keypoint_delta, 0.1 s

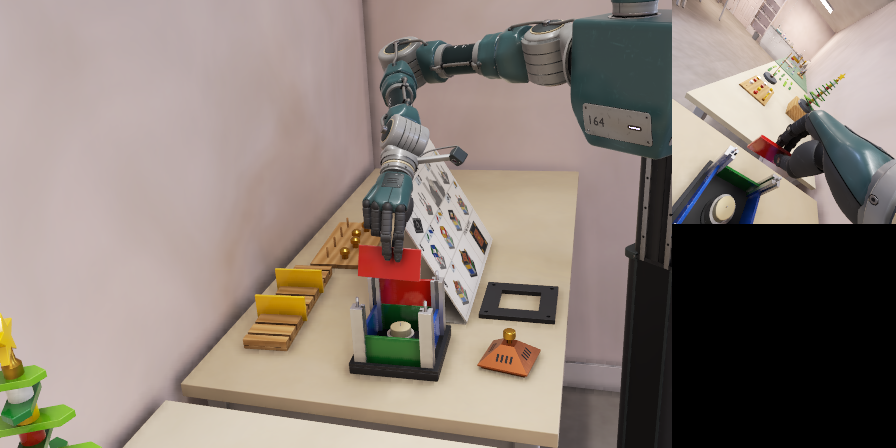R 56 488 1099, -15 95 -27, -24 -30 -92, 2, tips 15 38 124, 23 55 126, 6 55 125, -10 42 56, -22 42 51. Base. Camera 714, -3 36 93, 100 9 0

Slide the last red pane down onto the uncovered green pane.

R508520495497499493499501501t501510497i499494498m500496498r500499501l501499500 B500500500
